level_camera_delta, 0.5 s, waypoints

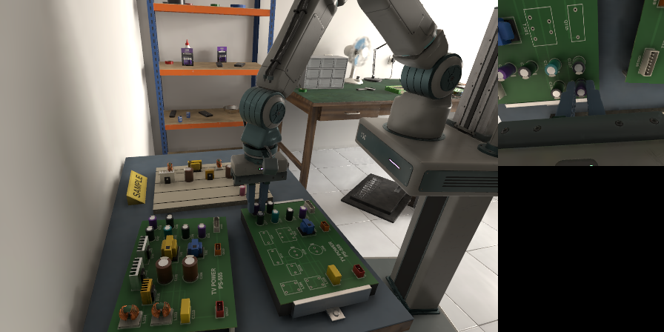R 31 370 534, 0 100 0, -97 0 -26, 14. Camera 423, 2 45 89, 100 -4 0

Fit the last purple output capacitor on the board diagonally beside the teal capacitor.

R500502500500500500486
